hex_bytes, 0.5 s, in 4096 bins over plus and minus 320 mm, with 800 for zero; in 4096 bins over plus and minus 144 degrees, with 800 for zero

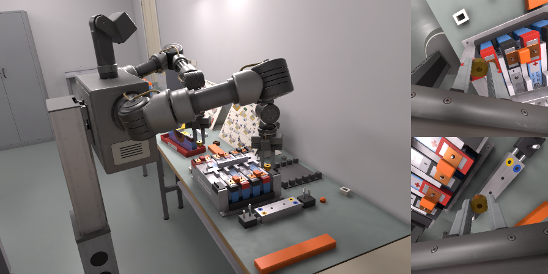R 193 550 1096, 0 100 -1, 95 0 -33, 25. L -69 552 1388, 0 100 1, 97 0 -23, 25. Base. Camera 726, -3 36 93, 100 8 0

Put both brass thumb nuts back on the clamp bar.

B506FE7FC7FF8015E6E2C4F19028058008005CEE3E800800800
